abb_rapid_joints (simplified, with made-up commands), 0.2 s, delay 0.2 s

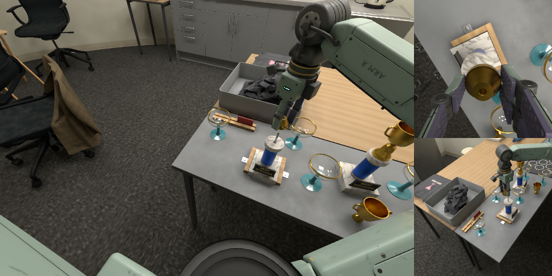R joints 55 106 -71 106 -70 103 -9, 674 6 986, 1 0 -100, 90 -43 1, 42. Torso joints 610. Base. Camera 227 34 1338, 61 29 -74, 43 -90 0
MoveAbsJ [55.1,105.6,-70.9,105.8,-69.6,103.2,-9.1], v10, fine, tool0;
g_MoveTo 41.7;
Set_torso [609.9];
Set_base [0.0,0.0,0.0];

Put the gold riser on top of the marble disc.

MoveAbsJ [57.8,107.3,-72.6,109.0,-68.0,100.0,-12.6], v80, fine, tool0;
g_MoveTo 32.4;
Set_base [0.0,-0.2,0.0];
